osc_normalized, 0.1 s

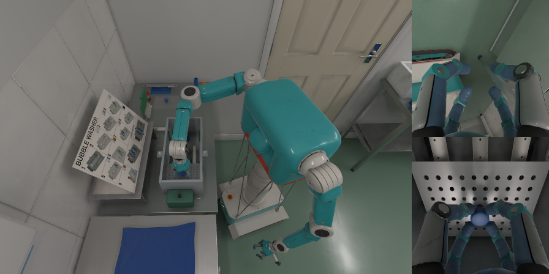R 496 -40 901, 1 2 -100, -45 89 2, 26, tips 0 -20 122, 19 0 122, 0 20 122, -20 0 122. L 176 371 413, 46 -15 -88, 57 80 16, 40, tips 0 27 123, 26 0 123, 0 -26 123, -26 0 123. Base. Camera 534 473 1883, -18 -56 -81, -95 32 -1

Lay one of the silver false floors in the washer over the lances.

[0.003, 0.000, -0.001, 0.000, 0.000, 0.000, 0.40, 0.000, 0.000, 0.000, 0.000, 0.000, 0.000, 0.000, 0.000, 0.000, 0.000, 0.000, 0.000, 0.000, 0.000, 0.000, 0.000, 0.000, 0.000, 0.38, 0.000, 0.000, 0.000, 0.000, 0.000, 0.000, 0.000, 0.000, 0.000, 0.000, 0.000, 0.000, 0.000, 0.000, 0.000]
